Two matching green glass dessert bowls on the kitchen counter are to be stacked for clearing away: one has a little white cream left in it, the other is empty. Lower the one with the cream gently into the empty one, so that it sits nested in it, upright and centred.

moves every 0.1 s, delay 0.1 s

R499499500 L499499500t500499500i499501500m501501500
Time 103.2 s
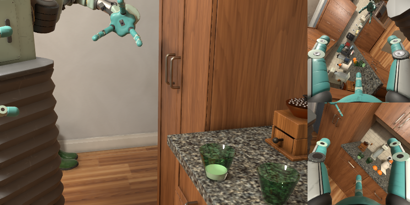C518 R429534406576507565566490425142t500418647i571541647m429541647e334577368 L472525526495507400408540507142t500582647i571459647m429459647e415497613

L503502494501499500500t500495500i496503500m504503500
L510507486501496500500i496503500m504503500
L520515473503493501500t500495500i496502500m504502500
L529523461504490501500t500496500i496502500m504502500
L536528452505488502500i496502500m504502500e546517497
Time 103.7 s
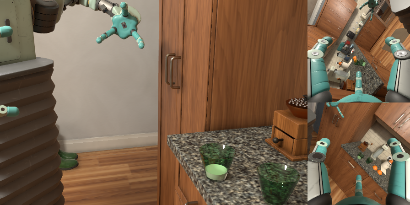C518 R429534406576507565566490425142t500418647i571541647m429541647e334577367 L477529520501509400408539503135t500575647i565462647m435462647e422498613

L539531447506486502500t500497500
L541531446506485502500t500501500
L541531445507485502500t500496501i493504501m507504501
L540530445508485502500t500499500i500500499m500500499
L540530444509484503500t500495501i494503501m506503501
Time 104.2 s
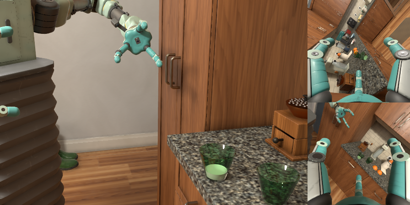C518 R430534406576507565566490425142t500418647i571541647m429541647e334577367 L494542499518517403408537490123t500572647i559466647m441466647e443507609

R498499500 L540530444510484503500t500501499i503498499m497498499
L540529443511484503500
L540528442513484503500t500502499
L540527441514483503500m498499500
L539526440515483504500
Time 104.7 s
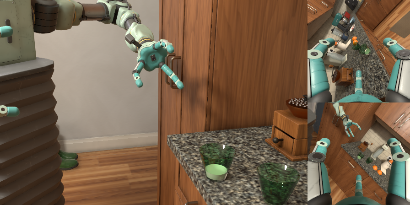C518 R430534406576507565566490425142t500418647i571541647m429541647e334577367 L512555475537534413410535475128t500572646i562464646m438464646e469519595

L539526440516483504500e566518428
L538525440517482504500e563513418
L538525439518481504500
L534523443517482503500
L529519450516484502500
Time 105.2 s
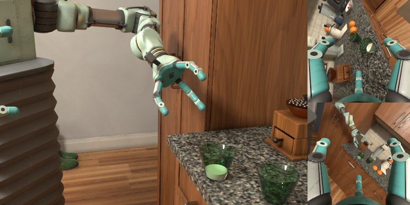C518 R430534406576507565566490425142t500418647i571541647m429541647e333577368 L526565455551551431414536464128t500572646i562464646m438464647e492524566

L521514462512487501500
L514508474509490501500
L507504486
L503501494
hold
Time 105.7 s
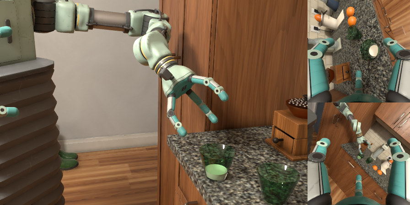C518 R429534405575507565566490425142t500418647i571541647m429541647e333577368 L532570445558560445419540458128t500572646i562464646m438464647e499525548

hold
hold
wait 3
L499497501
hold
hold
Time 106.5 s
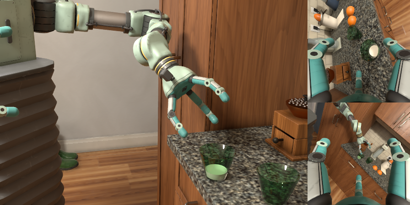C518 R429534406576507565566490425142t500418647i571541647m429541647e333577368 L533570445558560445419540458128t500572646i562464646m438464647e499525547

hold
hold
L507513494
L514527487e502515482
L519537482e503518475
L520538482e502519475
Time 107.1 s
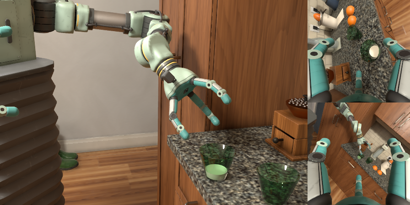C518 R429534406576507565566490425142t500418647i571541647m429541647e333577368 L535574443558560445419540458128t500572646i562464646m438464647e500528544

L516530485
L511523490
L506512495
hold
hold
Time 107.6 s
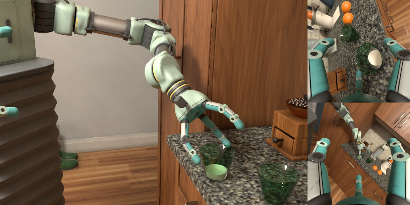C518 R429534406576507565566490425142t500418647i571541647m429541647e333577368 L541585438558560445419540458128t500572646i562464646m438464647e500533539

L500499500
hold
hold
Lt500494501m504502501
Lt500488503m509505502
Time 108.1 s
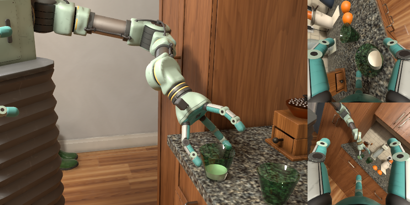C518 R429534406576507565566490425142t500418647i571541647m429541647e333577368 L541585437558560445419540458125t500569647i562464646m439465647e500533538

Lt500488502
Lt500488502m509505502
Lm509505501
Lt500494500m508505500
Lt500496499m507504500
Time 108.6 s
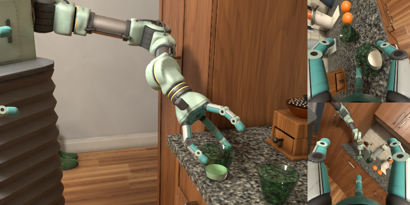C518 R429534406576507565566490425142t500418647i571541647m429541647e333577368 L541585437558560445419540458107t500556649i562464646m450471649e500533538

Lt500496499m509505500
Lt500493500m508506500
Lt500490500
Lt500488500
Lt500488500
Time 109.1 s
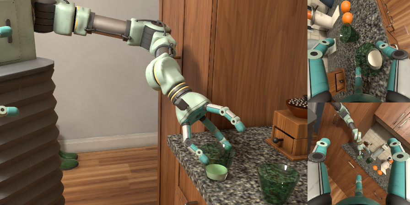C518 R429534406576507565566490425142t500418647i571541647m429541647e333577368 L541585437558560445419540458106t500554649i562464646m452470649e500533538

Lt500488500
hold
hold
hold
hold
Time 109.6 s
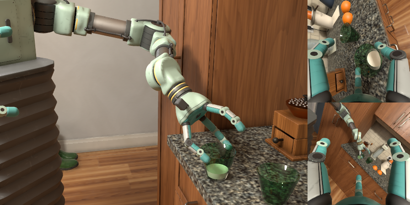C518 R429534406576507565566490425142t500418647i571541647m429541647e333577368 L541585437558560445419540458105t500552649i562464646m450469648e500533538

L499497501
hold
hold
hold
hold
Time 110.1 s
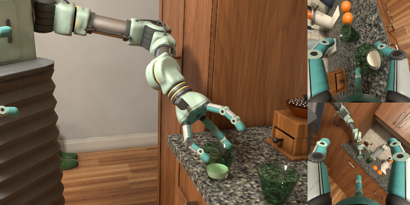C518 R429534406575507565566490425142t500418647i571541647m429541647e333577368 L541585437558560445419540458105t500552649i562464646m450469648e500533538

L499491501
L499483501
L500469499500499500500
L502457497500498500500
L509445491500496500500e506469488
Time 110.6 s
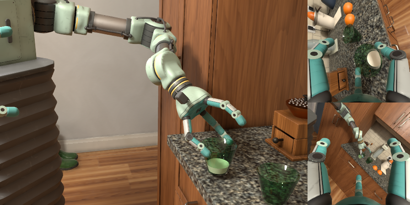C518 R429534406575507565566490425142t500418647i571541647m429541647e333577368 L542576437559560445419540457105t500552649i562464646m450469648e501529539

L517439484500495500500e507464478
L528444472500493500500e507467463
L538456463500492500500e506473448
Re502501499 L546473455501492500500e503484438
L550486452500493500500e498493433
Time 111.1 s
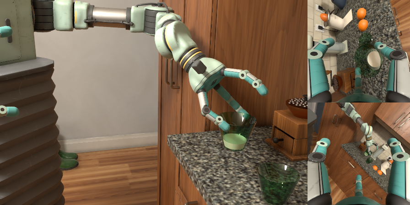C518 R429534406576507565566490425142t500418647i571541647m429541647e334578367 L553560427563560450423540451105t500551649i562464646m450469648e503518525

L547497456500494500500e495500433
L540505463
L528512475
L517512485500499499500
L508508494
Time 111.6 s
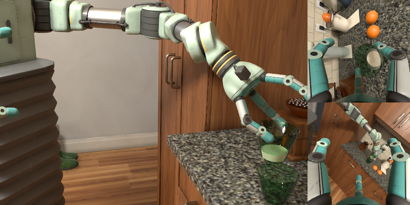C518 R429534405576507565566490425142t500418647i571541647m429541647e333577367 L568562412565560454425540447105t500551649i562464646m450469648e501519505

hold
hold
hold
hold
L499499501
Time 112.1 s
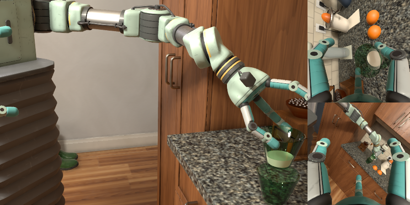C518 R429534405576507565566490425142t500418647i571541647m429541647e333577367 L569563412566560454426540447105t500551649i562464646m450469648e501520504

hold
L499503501
L498511500
L497522500
L497531500
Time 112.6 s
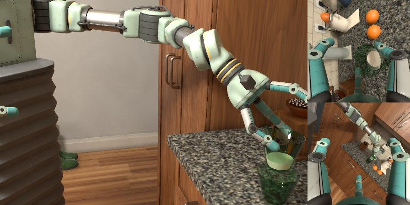C518 R429534405576507565566490425142t500418647i571541647m429541647e333577367 L569567412566560454426540447105t500551649i562464646m450469648e501522503

L498533501
L499532502
L499525502e496515492
L498520502e496511494
L498514502e497507493
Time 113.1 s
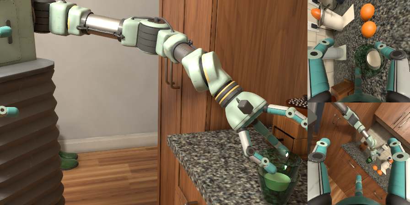C518 R429534405575507565566490425142t500418647i571541647m429541647e333577368 L569578411566560454426540447105t500551649i562464646m450469648e499529501

L498510502
L499507502
L499505502
L499504502
hold
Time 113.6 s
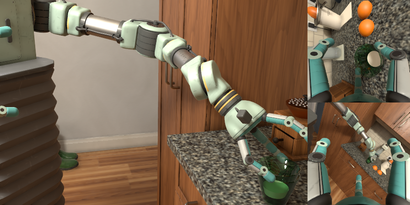C518 R429534405575507565566490425142t500418647i571541647m429541647e333577368 L569582412566560454426540447105t500551649i562464646m450468648e499531501

hold
hold
L498499501t500494500m506507501
Lt500498500m502502500
Lt500501500m499500500
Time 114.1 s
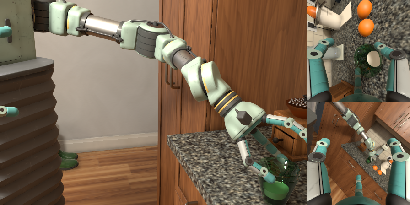C518 R429534405576507565566490425142t500418647i571541647m429541647e333577368 L569582412566560454426540447106t500551649i562464646m450467648e499531501

Lt500503500i502499500m498500500
Lt500504500i504498500m497499500
Lt500505501i505497500m497499501
Lt500515499i505497500m490497499
Lt500516498i501499500m490498499
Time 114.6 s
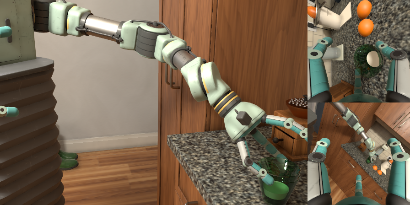C518 R429534405576507565566490425142t500418647i571541647m429541647e333577368 L568582411566560454426540447123t500562650i568461646m443464648e499531501

Lt500513497i497502500m493499498
Lt500507498i495503501
L499497502m499500499
L497492504t500502499i498501500
L493485507m499500500
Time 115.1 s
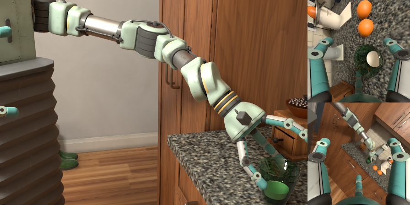C518 R429534405576507565566490425142t500418647i571541647m429541647e333577368 L568582411566560454426540447129t500572647i563463647m438464647e499531501

L487472511
L481460515
L476449517e509472528
L474445519e508469529
L475447518e506469526
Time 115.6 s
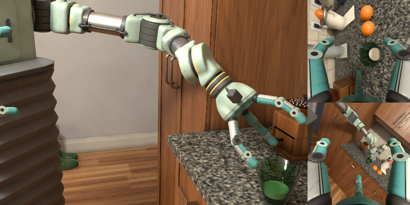C518 R429534405575507565566490425142t500418647i571541647m429541647e333577368 L562568416566560454426540446129t500573646i563464647m437464647e502523510

L478454517e504474521
L484468512e502482514
Re502500498 L491482507e501489506
L496492503
hold
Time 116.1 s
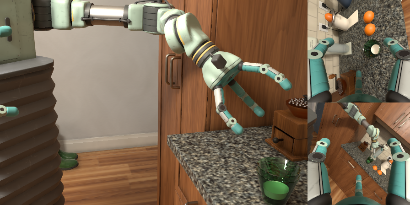C518 R429534406576507565566490425142t500418647i571541647m429541647e333577368 L556556420566560454426540446129t500573646i563464647m437464647e503516516

hold
hold
hold
hold
hold
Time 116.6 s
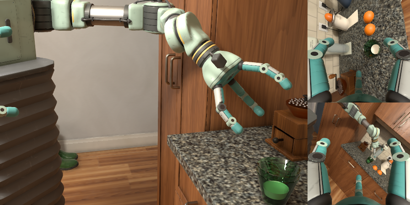C518 R429534405575507565566490425142t500418647i571541647m429541647e333577368 L556556420566560454426540447129t500573646i563464647m437464647e503516516

hold
hold
hold
hold
hold
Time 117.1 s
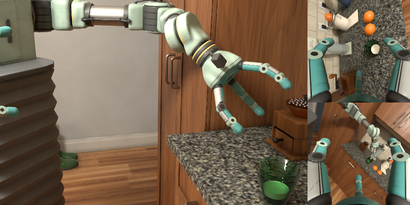C518 R429534405575507565566490425142t500418647i571541647m429541647e333577368 L556556420566560454426540446129t500573646i563464647m437464647e503516516

done
